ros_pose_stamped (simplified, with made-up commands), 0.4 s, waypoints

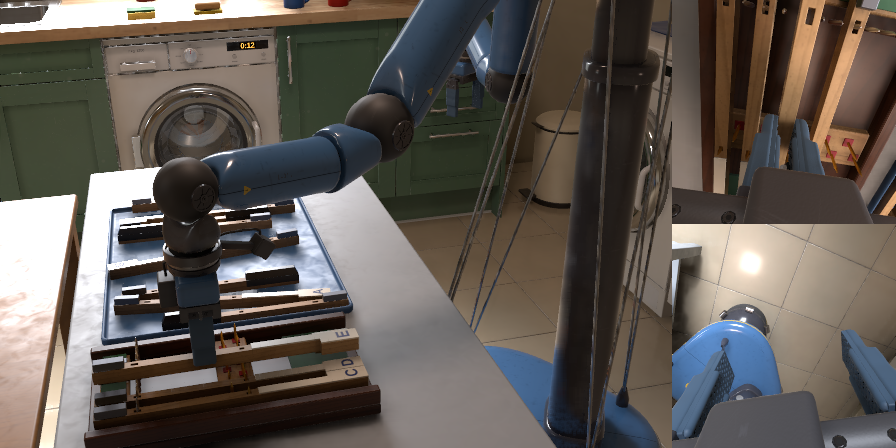R 221 -519 55, 0 0 -100, -48 -88 0, 94. L 368 709 84, 0 0 -100, 51 -86 0, 12. Base. Camera -57 1472 658, 27 -86 -42, -96 -29 -2
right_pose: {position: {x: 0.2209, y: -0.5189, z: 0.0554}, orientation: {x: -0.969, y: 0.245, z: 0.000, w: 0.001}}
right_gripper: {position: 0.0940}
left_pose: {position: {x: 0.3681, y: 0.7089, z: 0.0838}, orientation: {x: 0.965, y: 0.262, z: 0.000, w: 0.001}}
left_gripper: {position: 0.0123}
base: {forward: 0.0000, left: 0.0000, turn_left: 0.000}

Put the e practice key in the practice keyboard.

right_pose: {position: {x: 0.2210, y: -0.5193, z: 0.0554}, orientation: {x: -0.969, y: 0.245, z: 0.000, w: 0.001}}
left_pose: {position: {x: 0.3680, y: 0.7091, z: 0.0694}, orientation: {x: 0.965, y: 0.262, z: 0.000, w: 0.001}}
left_gripper: {position: 0.0003}
